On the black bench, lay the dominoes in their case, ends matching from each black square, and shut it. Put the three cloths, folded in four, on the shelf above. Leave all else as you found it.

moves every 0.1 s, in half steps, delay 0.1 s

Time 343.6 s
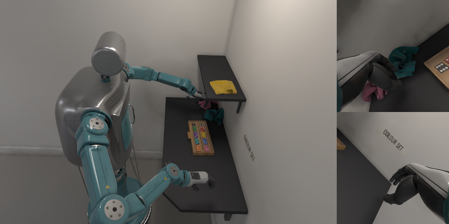C537 R546708384533594505593466514042t515518624i521575625m504575625e463650323 L568717551514599501402514489026t515473624i521433625m504432625e469665572

L545512488499518507500t501489497i500509498m500506499
L543514487499516507500t500500501i500501500m500501500
L539520489500514504500t500497500i500502500m500501500
L534526489502514504500t501487496i499509498m500505499
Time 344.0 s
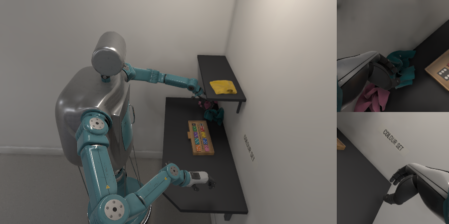C537 R546708384533594505593466514042t515518624i521575625m504575625e463650323 L578720548508600499400508502017t516468623i521438624m504434625e479666564

L527522492502512504500t500496499i500502500m500501500
L519516494502508504500t499505501i500497501
L510510498501504502500m500498501
hold
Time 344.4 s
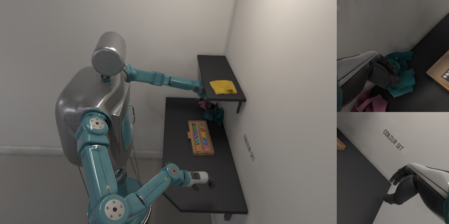C537 R547708384533594505593466514042t515518624i521575625m504575625e463650323 L584724546505600500401505510013t516465623i521439624m504435625e487666557

hold
hold
L498502495499502498500t500505500i500494500m500495500
L497504488498506496500t500508500i500491500m500492500
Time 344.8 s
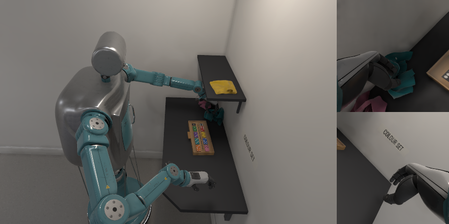C537 R546708384533594505593466514042t515518624i521575625m504575625e463650323 L584725546505600500401505511022t515472624i521435625m504435625e487666556

L496504482499510492500
L494506476498512490500i500496500
L493508475498512490500
L493506475498512490500
